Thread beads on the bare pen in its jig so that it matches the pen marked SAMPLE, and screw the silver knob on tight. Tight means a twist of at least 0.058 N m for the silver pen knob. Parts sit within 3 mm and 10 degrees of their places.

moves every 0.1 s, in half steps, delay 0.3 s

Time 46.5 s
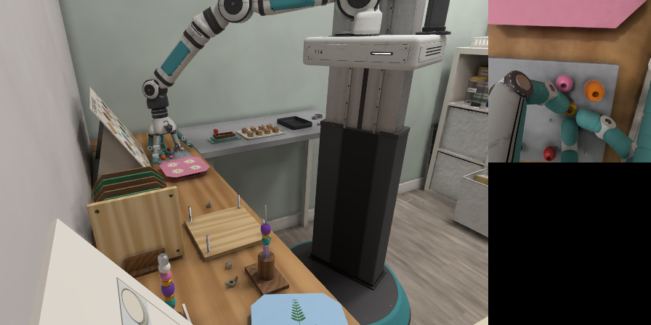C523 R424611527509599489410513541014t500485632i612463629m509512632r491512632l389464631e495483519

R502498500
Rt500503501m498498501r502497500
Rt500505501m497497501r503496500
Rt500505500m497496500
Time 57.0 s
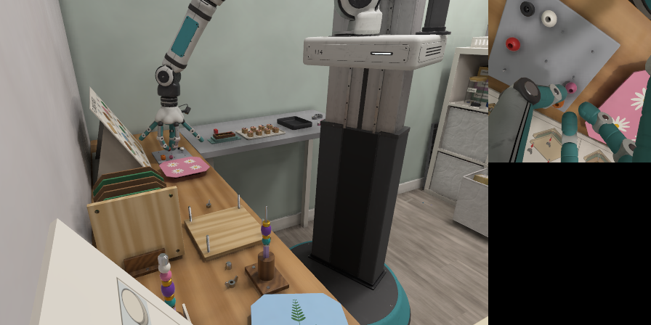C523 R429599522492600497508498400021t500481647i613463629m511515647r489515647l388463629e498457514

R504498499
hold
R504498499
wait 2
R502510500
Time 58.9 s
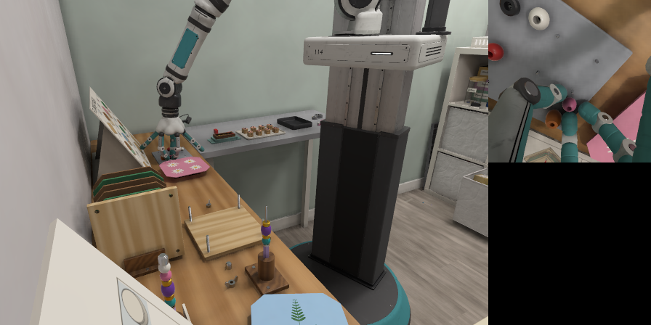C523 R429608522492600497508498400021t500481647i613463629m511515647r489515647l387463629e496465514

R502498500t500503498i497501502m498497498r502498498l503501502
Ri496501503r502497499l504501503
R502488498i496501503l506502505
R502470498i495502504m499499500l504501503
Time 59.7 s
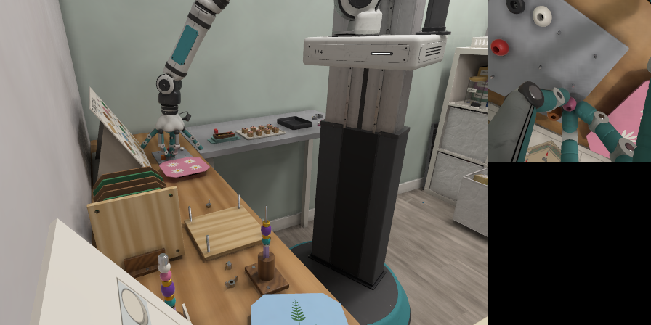C523 R429604521491600497508498400012t500486646i607465634m508511646r492511647l394465634e496462514

R550472402500508500500
R552476398500508498500t500503499i499500501l499500499
R554476400498510498500
R554474400498510500500
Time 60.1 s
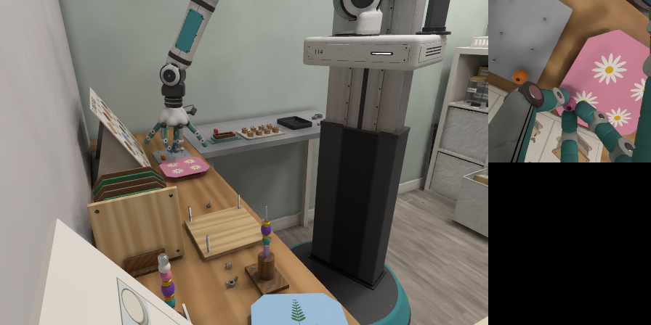C523 R437595505491600498502498400012t500486646i605466636m508511647r492511646l396466637e499450506

R552474400500508500500l501500500
R552474400500508500500
R552474402498510500500
R552476402498510498500
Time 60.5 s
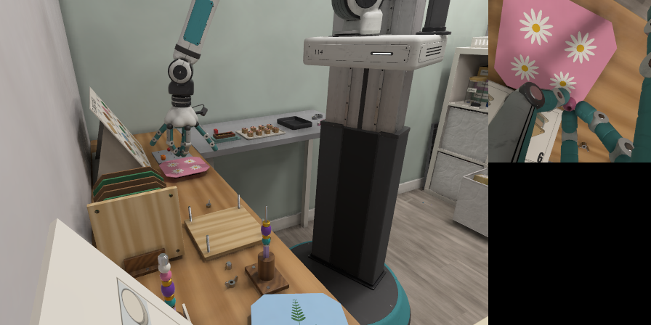C523 R449590482491600499495498400012t500486646i604466637m508511647r492511646l395466636e504440492

R552476402498508498500
R550474400498508500500
R550474400500510500500
R552476402500510500500
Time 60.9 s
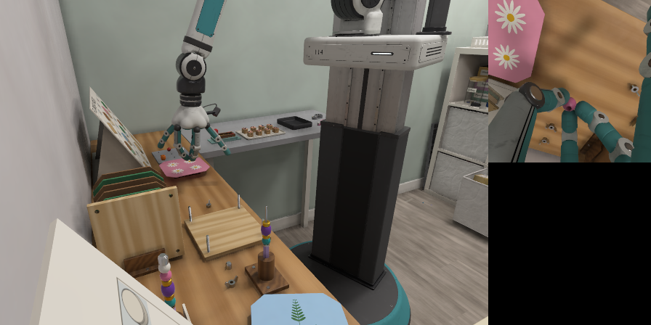C523 R460585460491600499488498401012t500486646i604466637m508511647r492511646l396466636e511434479

R552476402498508500500
R552474402498508500500
R550476402498508500500
R550476402500510498500
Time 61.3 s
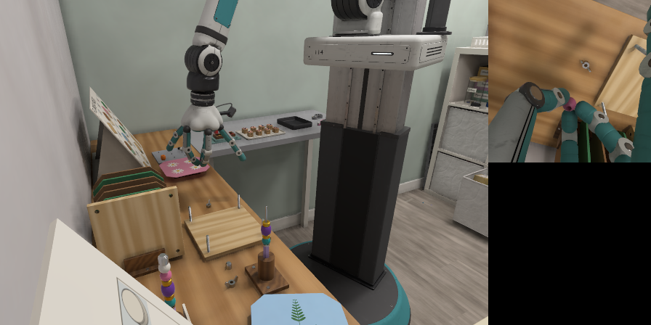C523 R471580437491600500481498402012t500486646i604466637m508511647r492511646l396466636e520430466

R550474402500510498500
R550474402498508500500
R551476404498508500500
R551476404498510500500
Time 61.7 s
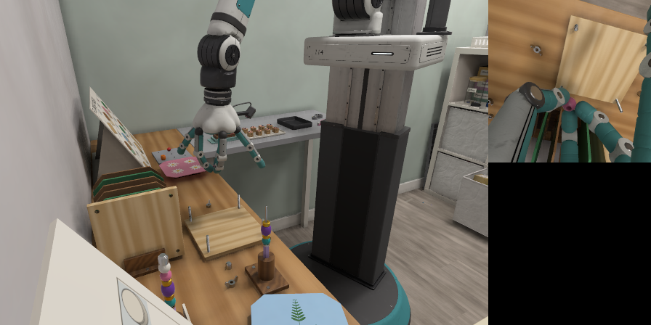C523 R482574415491600501473499404012t500486646i604466637m508511647r492511646l396466636e529428455

R550474402498510500500
R550474402498508500500
R547478408500508500500
R544480413500508500500
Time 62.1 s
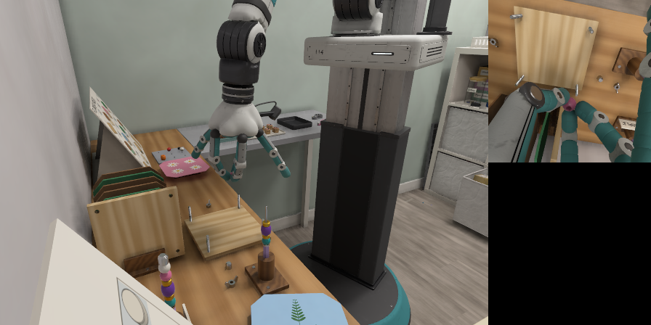C523 R494569392491600501466498406012t500486646i604466637m508511647r492511646l396466636e538428446

R536484430498506498500
R525494453498504498500
R513500476498502500500
R505500493
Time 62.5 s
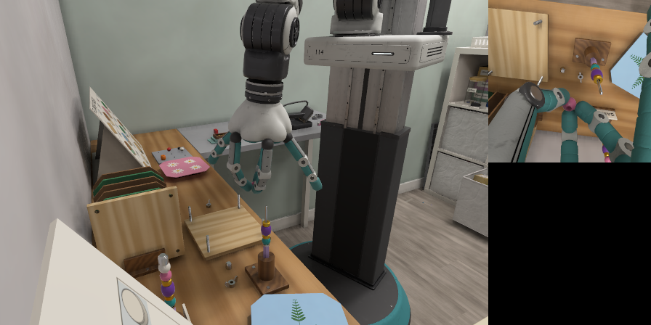C523 R504565372491600502461498408012t500486646i604466637m508511647r492511646l396466636e546432437

hold
hold
hold
hold
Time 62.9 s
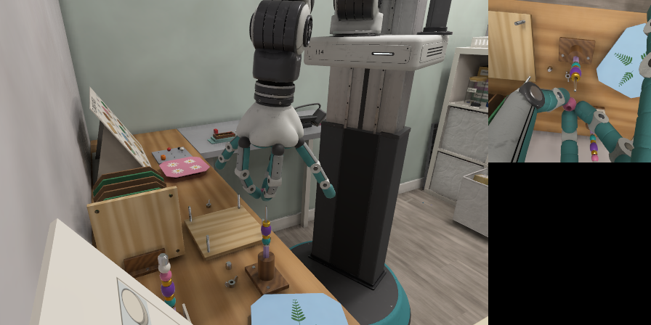C523 R507565366491600502459498409012t500486646i604466637m508511647r492511646l396466636e548435434

R497498506
hold
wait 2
R504508499
R509516493
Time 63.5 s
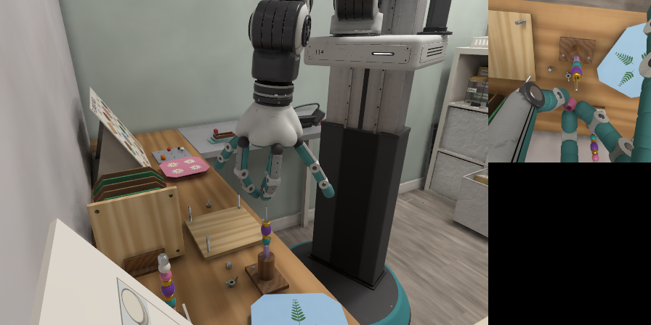C523 R507565367491600501459498409012t500486646i604466637m508511647r492511646l396466636e547435434

R507518495
R502518500
R501520504
R501524504
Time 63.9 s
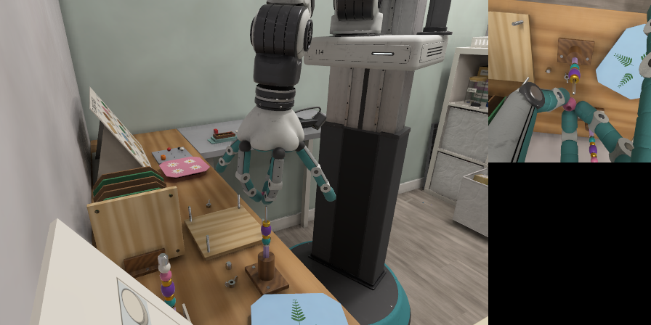C523 R508567366491600501459498409012t500486646i604466637m508511647r492511646l396466636e548437433

R501530504
R499530504
R499518504
R499504504
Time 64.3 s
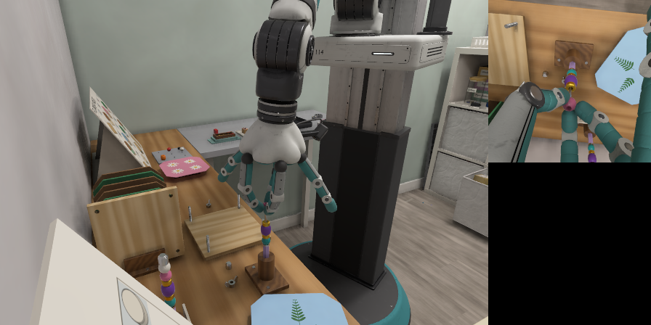C523 R508572365491600502459498409012t500486646i604466637m508511647r492511646l396466636e547440432

hold
hold
Rt500502499
R500498502500502500500t500501500m499500500r500499500
